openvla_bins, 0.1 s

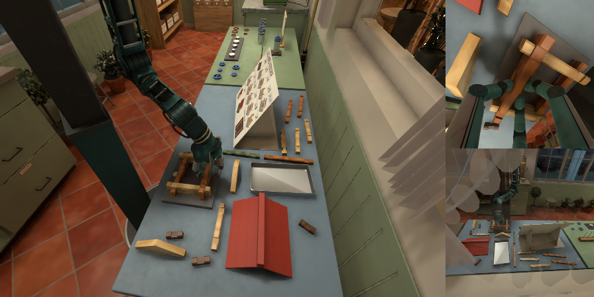R -62 75 769, -9 66 74, -98 -21 6, 21, tips 0 -22 153, 14 8 152, -16 9 152. Base. Camera 666, -3 -70 -71

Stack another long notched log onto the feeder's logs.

128 128 128 128 128 128 34 128 126 129 129 129 128 128 129 128 128 128 128
